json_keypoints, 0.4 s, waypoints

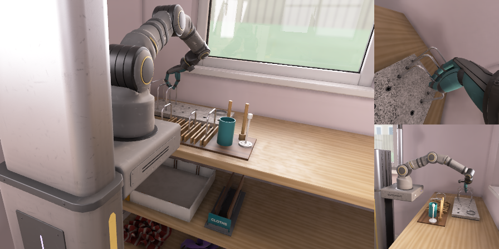R 588 135 123, 10 12 -99, -9 99 11, 4, tips 13 31 104, 17 48 103, 4 48 102. Base. Camera -443 -360 388, 87 34 -37, 39 -92 6
{"arm": {"points": [576.9, 121.0, 241.7, 589.6, 122.9, 121.7, 587.3, 147.1, 124.3], "thumb": [13.0, 31.0, 104.0], "index": [17.1, 48.4, 102.9], "middle": [3.7, 47.8, 102.2]}, "base": [0.0, 0.0, 0.000]}

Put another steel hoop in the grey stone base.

{"arm": {"points": [576.7, 121.2, 242.2, 590.1, 120.3, 122.0, 587.3, 150.5, 125.3], "thumb": [12.5, 27.4, 104.0], "index": [16.9, 51.9, 103.4], "middle": [3.7, 51.2, 103.2]}, "base": [-0.1, -0.4, 0.000]}
